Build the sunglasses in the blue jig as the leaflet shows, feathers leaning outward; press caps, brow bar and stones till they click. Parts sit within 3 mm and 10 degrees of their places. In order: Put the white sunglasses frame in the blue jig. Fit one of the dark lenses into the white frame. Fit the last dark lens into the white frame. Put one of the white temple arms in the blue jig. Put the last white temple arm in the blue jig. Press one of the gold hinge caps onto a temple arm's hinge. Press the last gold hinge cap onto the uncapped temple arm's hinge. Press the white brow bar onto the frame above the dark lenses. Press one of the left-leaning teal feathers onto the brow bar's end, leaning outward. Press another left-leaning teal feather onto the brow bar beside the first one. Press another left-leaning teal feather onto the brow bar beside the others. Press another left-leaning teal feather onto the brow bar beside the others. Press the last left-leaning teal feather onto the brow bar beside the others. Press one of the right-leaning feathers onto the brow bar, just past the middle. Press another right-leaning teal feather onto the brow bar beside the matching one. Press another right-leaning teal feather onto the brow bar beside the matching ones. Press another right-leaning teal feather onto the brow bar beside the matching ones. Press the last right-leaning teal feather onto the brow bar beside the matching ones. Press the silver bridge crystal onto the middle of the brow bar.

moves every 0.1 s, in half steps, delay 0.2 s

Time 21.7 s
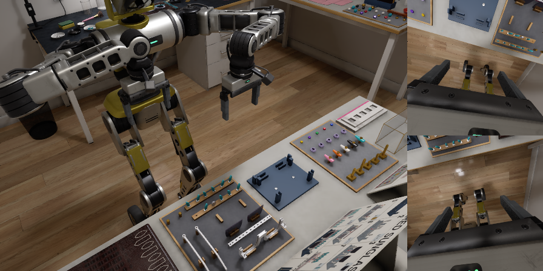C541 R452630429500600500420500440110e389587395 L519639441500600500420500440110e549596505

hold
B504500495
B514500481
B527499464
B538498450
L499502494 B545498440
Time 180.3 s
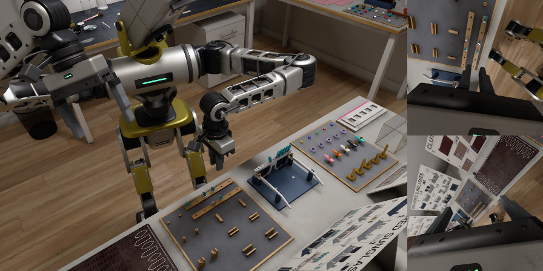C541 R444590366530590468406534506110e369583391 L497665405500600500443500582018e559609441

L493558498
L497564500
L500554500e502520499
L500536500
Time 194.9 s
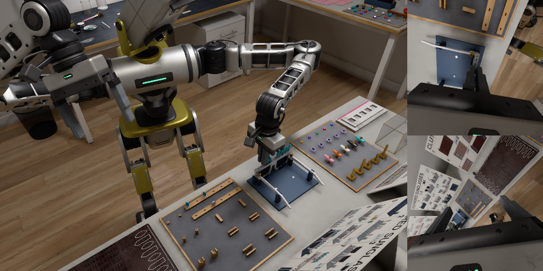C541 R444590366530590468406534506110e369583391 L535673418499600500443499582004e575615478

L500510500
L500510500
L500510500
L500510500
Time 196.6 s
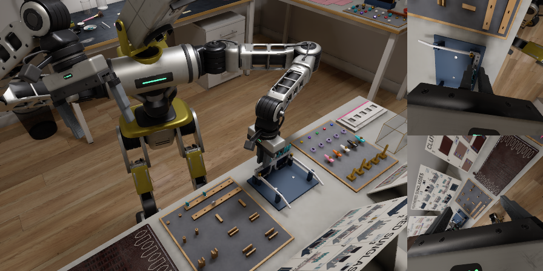C541 R444590366530590468406534506110e369583391 L536676418500600500443500582014e575616478

hold
hold
hold
L500482500
L499462498
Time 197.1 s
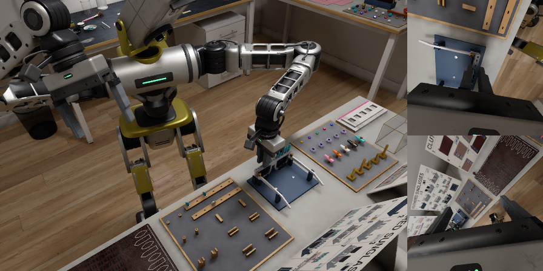C541 R444590366530590468406534506110e369583391 L536676418500600500443500582014e575615478

L495452497
L488452495
L476460491e494478476
L464472486
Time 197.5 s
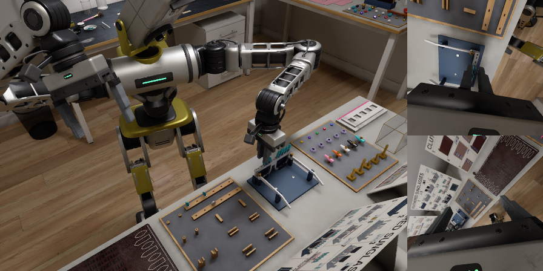C541 R444590366530590468406534506110e369583391 L535667418500600500443500582014e575613477

L449486481
L432496474501500502503
L414500466
L399500461498498501500
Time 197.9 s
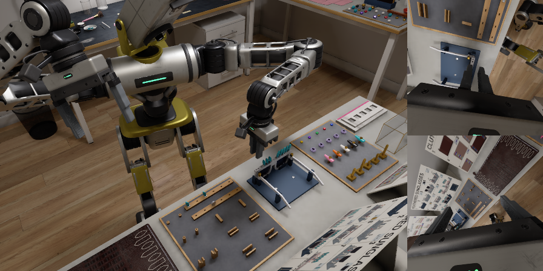C541 R444590366530590468406534506110e369583391 L526662414500600500443500582015e572609466

L396500461e448484402
L402500464
L417502469
L435506475500500500503
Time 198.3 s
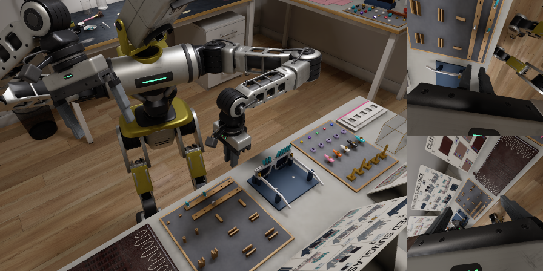C541 R444590366530590468406534506110e369583391 L504662406500600500443500582017e562607445

L450514480
L461524486
L474538491
L483548493
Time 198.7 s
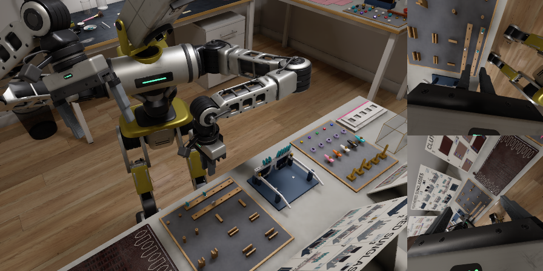C541 R444590366530590468406534506110e369583391 L490664401500600500443500582020e553608434

L493558495
L499564498e495528494
L500554500
L500536500
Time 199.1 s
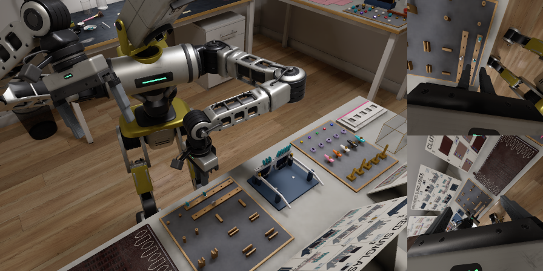C541 R444590366530590468406534506110e369583391 L487676399500600500443500582020e551614432

L500518500
L500506500
hold
hold
